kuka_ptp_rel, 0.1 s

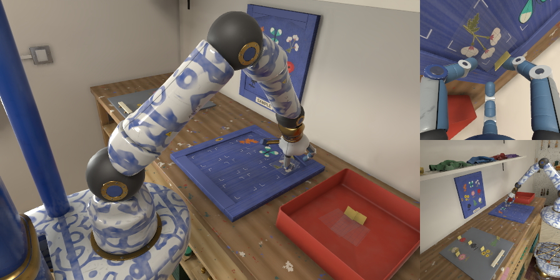R joints 22 37 22 105 -10 11 -12, 645 -6 57, 50 13 -85, 83 21 52, 44, tips 0 -30 147, 26 15 147, -26 15 146. Torso joints 494. Base. Camera -36 -451 593, 49 69 -53, 82 -56 3

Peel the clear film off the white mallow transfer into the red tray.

PTP_REL {A1 1.26, A2 1.08, A3 1.70, A4 -2.44, A5 -0.64, A6 4.51, A7 -2.76}
GRIP(44.1)
